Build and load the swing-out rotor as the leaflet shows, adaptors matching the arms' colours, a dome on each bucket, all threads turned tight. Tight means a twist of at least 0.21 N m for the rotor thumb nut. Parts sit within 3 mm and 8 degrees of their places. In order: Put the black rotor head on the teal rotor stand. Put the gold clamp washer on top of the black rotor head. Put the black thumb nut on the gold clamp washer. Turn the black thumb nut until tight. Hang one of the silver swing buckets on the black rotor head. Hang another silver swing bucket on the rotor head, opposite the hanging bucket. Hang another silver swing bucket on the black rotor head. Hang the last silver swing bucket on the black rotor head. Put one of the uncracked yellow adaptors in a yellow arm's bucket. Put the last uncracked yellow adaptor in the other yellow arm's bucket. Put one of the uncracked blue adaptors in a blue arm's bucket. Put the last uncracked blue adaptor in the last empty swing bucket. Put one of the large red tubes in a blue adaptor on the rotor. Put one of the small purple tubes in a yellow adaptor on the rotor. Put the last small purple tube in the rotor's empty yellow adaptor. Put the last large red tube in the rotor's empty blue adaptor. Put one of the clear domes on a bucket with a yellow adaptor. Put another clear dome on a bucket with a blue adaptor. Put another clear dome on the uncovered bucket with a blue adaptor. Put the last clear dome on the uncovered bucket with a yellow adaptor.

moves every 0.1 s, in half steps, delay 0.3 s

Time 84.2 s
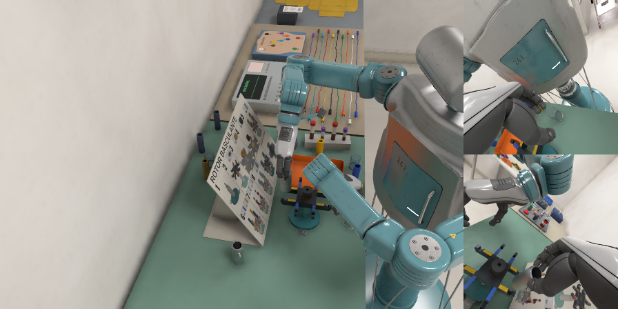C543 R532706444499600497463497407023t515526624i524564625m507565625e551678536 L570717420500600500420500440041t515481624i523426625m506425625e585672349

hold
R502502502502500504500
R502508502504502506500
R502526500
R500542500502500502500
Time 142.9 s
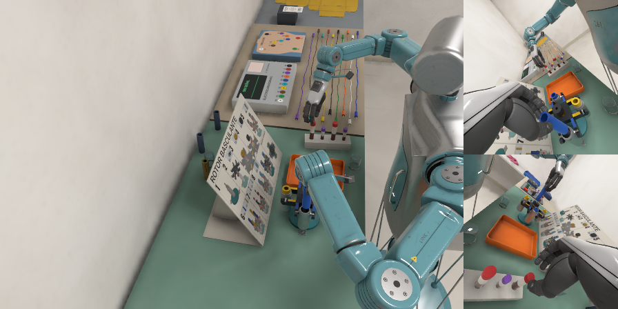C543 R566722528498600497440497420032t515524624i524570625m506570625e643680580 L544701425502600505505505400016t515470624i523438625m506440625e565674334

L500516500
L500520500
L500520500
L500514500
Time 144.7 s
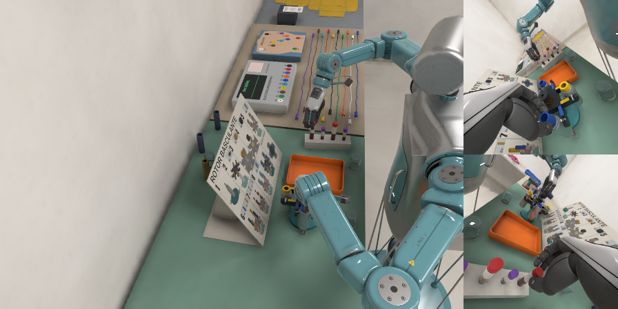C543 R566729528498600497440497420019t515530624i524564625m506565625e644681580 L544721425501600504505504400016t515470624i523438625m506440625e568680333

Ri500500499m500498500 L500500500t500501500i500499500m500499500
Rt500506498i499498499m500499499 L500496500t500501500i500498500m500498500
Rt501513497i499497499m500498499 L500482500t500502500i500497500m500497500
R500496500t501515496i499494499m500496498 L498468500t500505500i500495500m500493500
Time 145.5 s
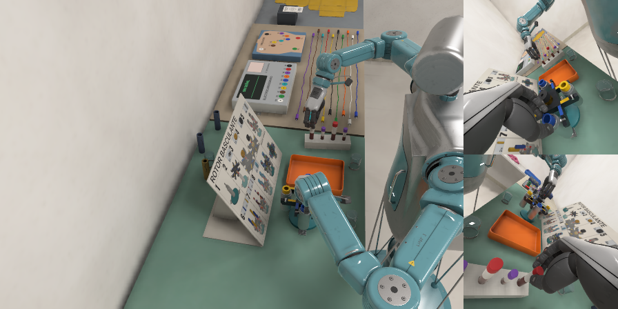C543 R566728528498600497440497420012t515534624i524560626m506561625e644681580 L543719425501600504506504400025t515474625i524434625m506435625e567679333

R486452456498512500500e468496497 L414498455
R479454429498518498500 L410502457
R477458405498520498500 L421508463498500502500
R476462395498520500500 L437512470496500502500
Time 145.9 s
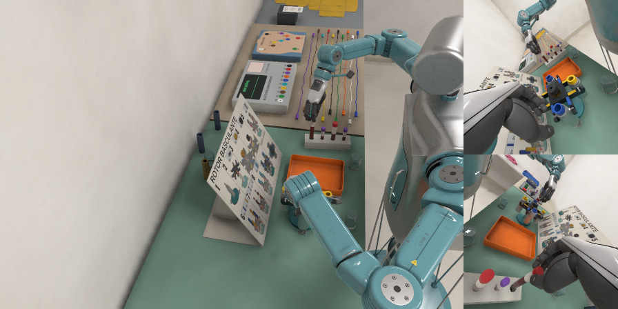C543 R565718526498600497437496422011t515534624i524559625m507561625e640680580 L532715418501600502506502400030t515476625i524431625m506431625e567678334

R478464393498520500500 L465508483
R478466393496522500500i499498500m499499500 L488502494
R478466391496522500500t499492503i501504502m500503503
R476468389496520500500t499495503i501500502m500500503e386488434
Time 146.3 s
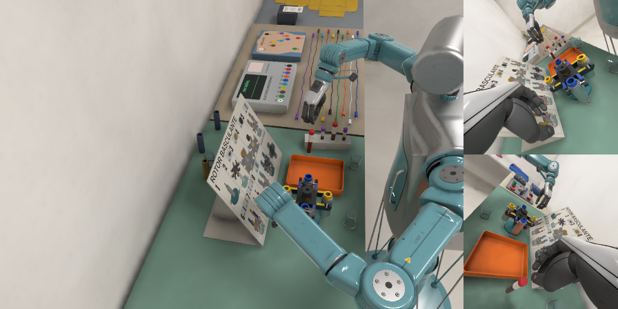C543 R560709506498600496427496432000t516543621i523554623m506555623e621683575 L517717411500600500505500400030t515476625i524431625m506431625e564679336

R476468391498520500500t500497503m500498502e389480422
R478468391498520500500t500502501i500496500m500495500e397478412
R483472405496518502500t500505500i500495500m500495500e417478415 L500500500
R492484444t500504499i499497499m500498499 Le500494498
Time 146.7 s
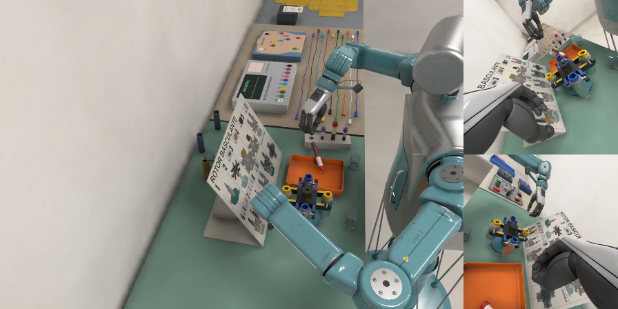C543 R555702483498600494418495443002t515538624i524555625m506556625e598681562 L517717411500600500505500400030t515476625i524431625m506431625e564679337

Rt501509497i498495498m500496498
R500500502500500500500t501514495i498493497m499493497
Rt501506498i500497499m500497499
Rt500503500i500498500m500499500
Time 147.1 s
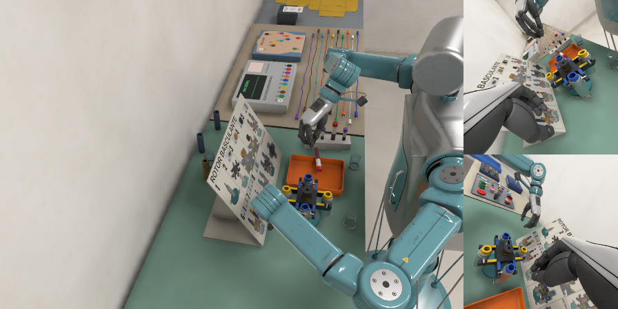C543 R552698468497600493413494452000t515542624i524551625m506552625e587678550 L516717411500600500505500400030t515476625i524431625m506431625e564678336

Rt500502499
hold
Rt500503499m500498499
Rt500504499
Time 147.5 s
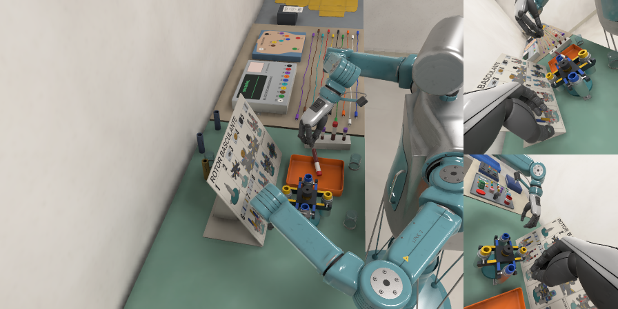C543 R552698468497600494413494452000t515543624i524551626m506551625e587678550 L517717411500600500505500400030t515476625i524431625m506431625e564678336

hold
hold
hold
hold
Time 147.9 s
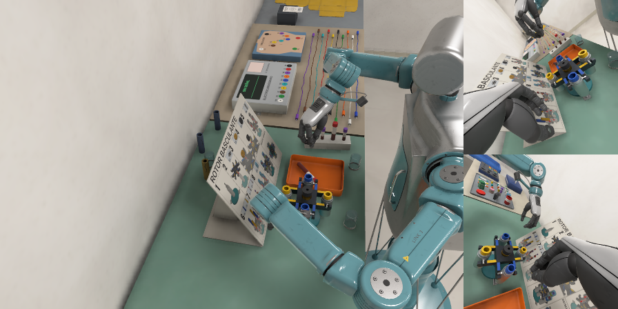C543 R552698468497600493413494452000t515542624i524551626m506551625e587678550 L517717411500600500505500400030t515476625i524431625m506431625e564678336

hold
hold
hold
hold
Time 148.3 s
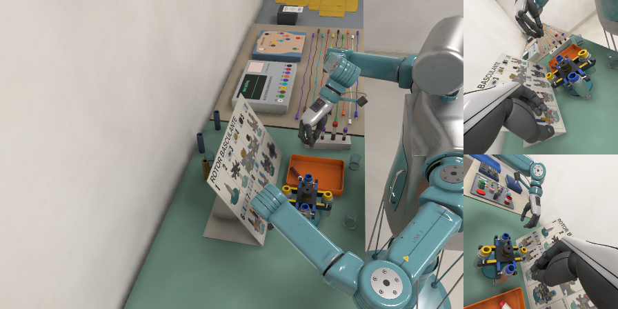C543 R552698468497600493413494452000t515542624i524551626m506551625e587678550 L517717411500600500505500400030t515476625i524431625m506431625e564678336

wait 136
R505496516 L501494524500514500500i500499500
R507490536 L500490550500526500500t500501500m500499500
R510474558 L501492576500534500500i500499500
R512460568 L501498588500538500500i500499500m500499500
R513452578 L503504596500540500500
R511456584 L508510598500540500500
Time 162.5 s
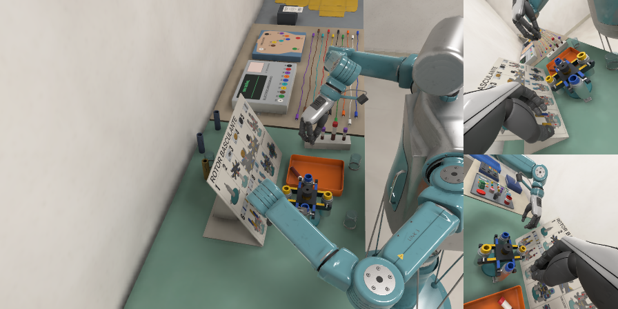C543 R553696473497600493413494452000t515542624i524551626m506551625e591677556 L517716418500600500493500400031t515477625i524430625m506431625e557679344

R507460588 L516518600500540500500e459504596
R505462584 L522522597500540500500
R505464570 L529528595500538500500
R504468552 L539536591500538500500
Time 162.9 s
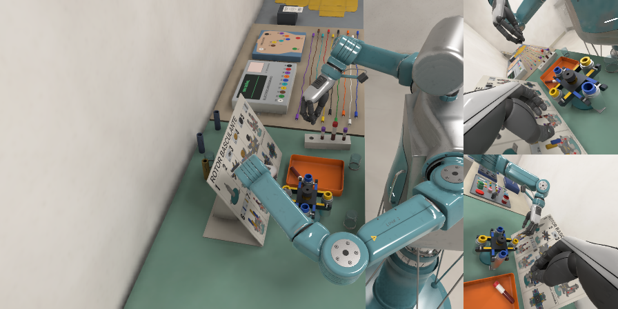C543 R556687489496600493413493452000t515542624i524551626m506551625e602674567 L518717438500600500465500406032t515477625i524430625m506430625e547682363

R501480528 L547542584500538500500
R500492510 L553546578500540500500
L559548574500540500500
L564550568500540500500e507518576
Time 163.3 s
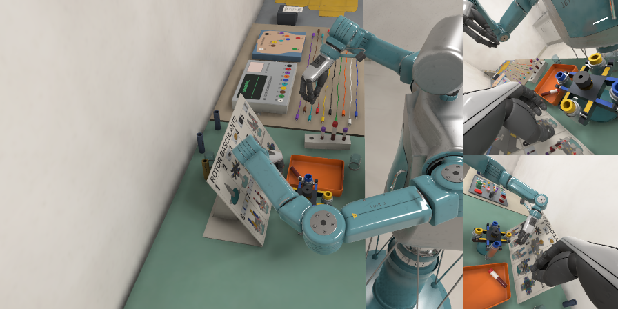C543 R557680502496600493413494452000t515542624i524551626m506551625e610671572 L525724457501600500440500420032t515477625i524430625m506430625e544685383

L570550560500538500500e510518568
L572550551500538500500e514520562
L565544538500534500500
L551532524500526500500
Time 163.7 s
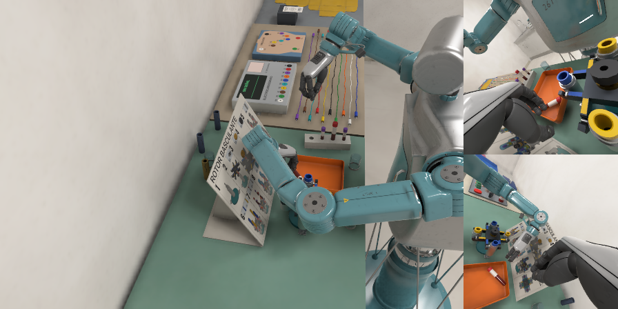C543 R557680503497600494413494452000t515542624i524551626m506551625e610671572 L537734472501600499420500440032t515477625i524430625m506430625e545689399

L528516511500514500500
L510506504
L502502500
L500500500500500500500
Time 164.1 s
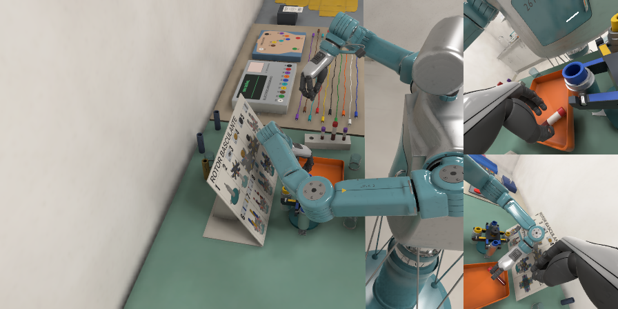C543 R557680503497600494413494452000t515542624i524551626m506551625e610671572 L549742479501600499409500459032t515477625i524430625m506430625e547692407

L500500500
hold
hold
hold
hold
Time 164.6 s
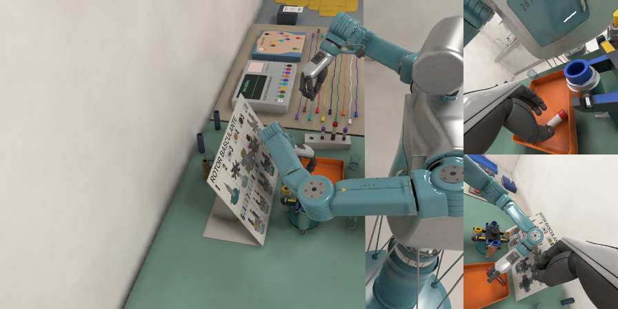C543 R557680503497600494413494452000t515542624i524551626m506551625e610671572 L550742479501600499408500460032t515477625i524430625m506430625e548693407

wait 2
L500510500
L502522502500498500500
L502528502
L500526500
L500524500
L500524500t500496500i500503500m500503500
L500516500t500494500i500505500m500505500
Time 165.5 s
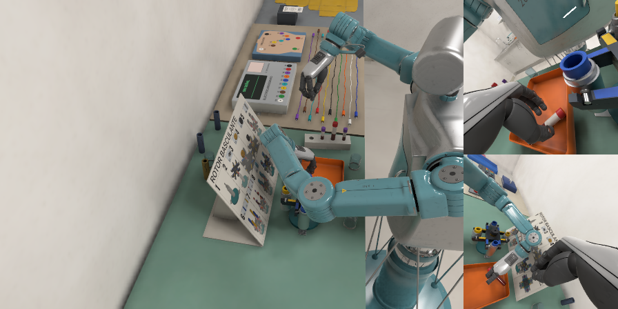C543 R557680503497600494413494452000t515542624i524551626m506551625e610671572 L550747479501600499409500459032t515477625i524430625m506430625e549695407

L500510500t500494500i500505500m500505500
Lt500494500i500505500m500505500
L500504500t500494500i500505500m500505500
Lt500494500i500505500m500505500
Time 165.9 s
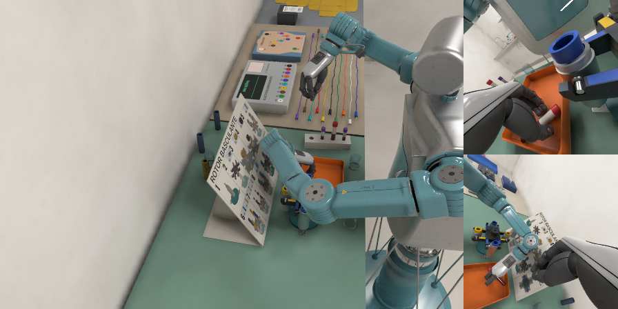C543 R557680503497600494413494452000t515542624i524551626m506551625e610671572 L550750479501600499409500459025t515473625i524433626m506433625e549696408

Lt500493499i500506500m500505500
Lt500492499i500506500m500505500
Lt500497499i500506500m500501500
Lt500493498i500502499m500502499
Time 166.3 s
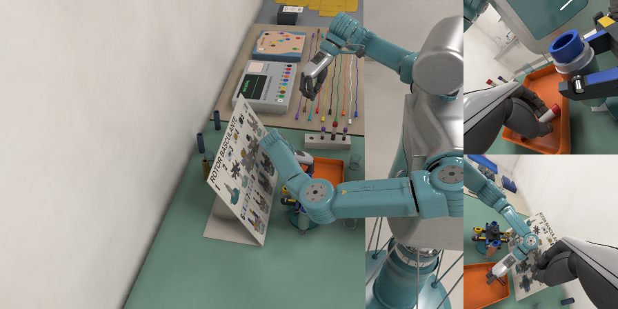C543 R557680503497600494413494452000t515542624i524551626m506551625e610671572 L550750479500600499409500459015t515470625i524439626m506439626e549696408

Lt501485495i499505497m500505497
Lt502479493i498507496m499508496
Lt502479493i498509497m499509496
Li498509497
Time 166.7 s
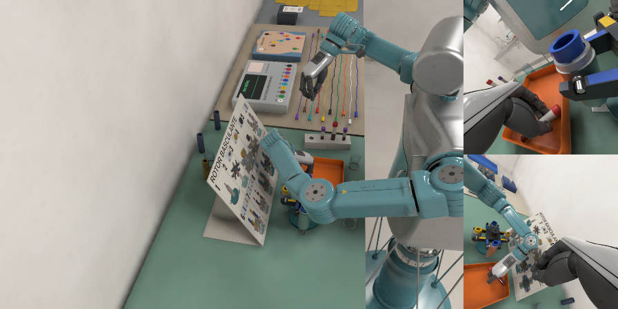C543 R557680503497600494413494452000t515542624i524551626m506551625e610671572 L550750480500600499409500459012t515469625i524442626m506441626e549696408

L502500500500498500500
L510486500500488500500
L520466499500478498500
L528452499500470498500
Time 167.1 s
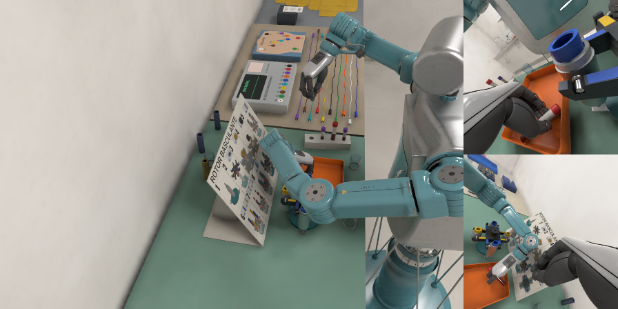C543 R557680503497600494413494452000t515542624i524551626m506551625e610671572 L550750480500600499409500459011t515467625i524442625m506441625e549697408

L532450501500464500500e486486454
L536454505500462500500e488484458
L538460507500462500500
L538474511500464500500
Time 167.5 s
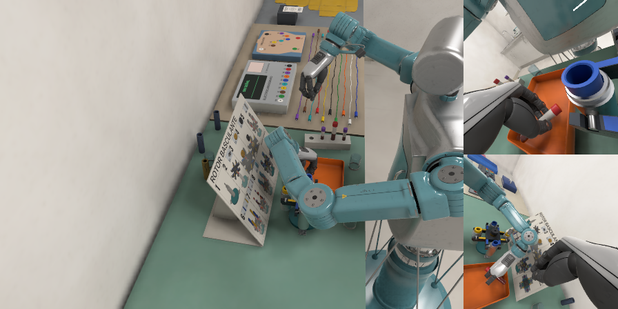C543 R557680503497600493413494452000t515542624i524551626m506551625e610671572 L554744479501600498417500444010t515467625i524442626m506441625e547695400

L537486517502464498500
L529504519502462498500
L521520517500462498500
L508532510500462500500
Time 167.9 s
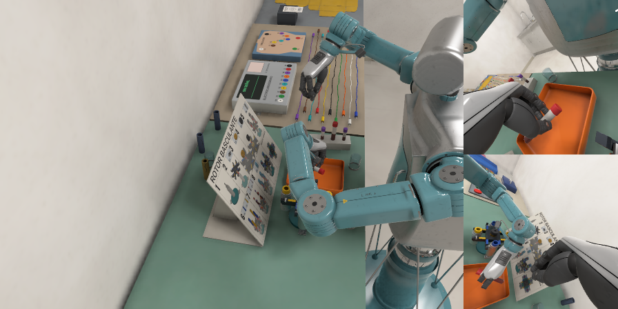C543 R557680503497600493413494452000t515542624i524551626m506551625e610671572 L562736481500600499435499424010t515467624i524442626m506442625e546693395

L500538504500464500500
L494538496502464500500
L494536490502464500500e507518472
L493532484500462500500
